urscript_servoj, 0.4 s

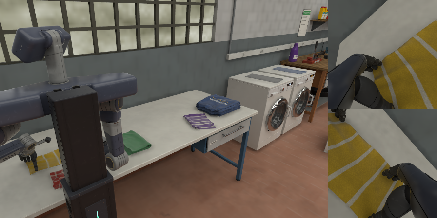R joints 48 -4 -61 103 -2 -62 -2, 445 -96 814, 3 0 -100, 97 24 3, 96, tips 15 -8 123, 21 104 125, 4 106 125, -13 107 122, -28 104 102. L joints 52 45 -108 101 7 -68 69, 463 123 815, 2 0 -100, -100 -5 -2, 96, tips 15 12 123, 21 -106 124, 4 -106 125, -12 -107 122, -28 -104 102. Torso joints 620. Base. Camera -818 187 1611, 72 -57 -40, -62 -79 0
servoj([0.8394, -0.0669, -1.0643, 1.7966, -0.0400, -1.0891, -0.0380]) # right
rq_move(0) # right
set_thumb([0.015, -0.008, 0.123]) # right
set_index([0.021, 0.104, 0.125]) # right
set_middle([0.004, 0.106, 0.125]) # right
set_ring([-0.013, 0.107, 0.122]) # right
set_little([-0.028, 0.104, 0.102]) # right
servoj([0.9141, 0.7870, -1.8900, 1.7565, 0.1247, -1.1941, 1.2106]) # left
rq_move(0) # left
set_thumb([0.015, 0.012, 0.123]) # left
set_index([0.021, -0.106, 0.124]) # left
set_middle([0.004, -0.106, 0.125]) # left
set_ring([-0.012, -0.107, 0.122]) # left
set_little([-0.028, -0.104, 0.102]) # left
set_torso([0.620])
set_base([0.000, 0.000, 0.0000])

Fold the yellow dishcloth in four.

servoj([0.8340, -0.0538, -1.0688, 1.8140, -0.0368, -1.1123, -0.0237]) # right
set_thumb([0.016, -0.008, 0.123]) # right
set_index([0.021, 0.106, 0.124]) # right
set_little([-0.028, 0.105, 0.102]) # right
servoj([0.9126, 0.7944, -1.8790, 1.7743, 0.1362, -1.2115, 1.2031]) # left
set_middle([0.004, -0.107, 0.125]) # left
set_little([-0.028, -0.105, 0.102]) # left
